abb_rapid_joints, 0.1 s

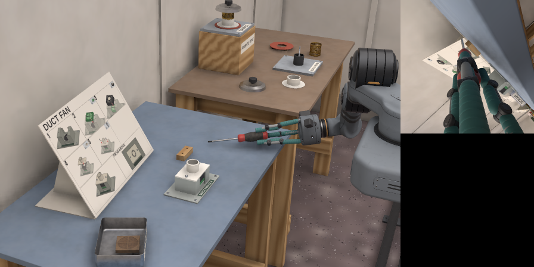R joints 44 32 120 25 43 107 -90, 538 -371 860, 90 40 -16, -14 -7 -99, 31. Torso joints 873. Base. Camera 2 1384 1792, 35 -82 -45, -91 -40 2
MoveAbsJ [43.9,31.7,120.0,25.0,43.0,106.8,-89.7], vmax, fine, tool0;
g_MoveTo 31.0;
Set_torso [873.4];
Set_base [0.0,0.0,0.0];

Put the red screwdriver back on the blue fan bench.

MoveAbsJ [50.0,23.4,123.1,20.8,45.3,105.5,-87.8], vmax, fine, tool0;
g_MoveTo 0.0;
Set_base [0.1,0.0,0.0];
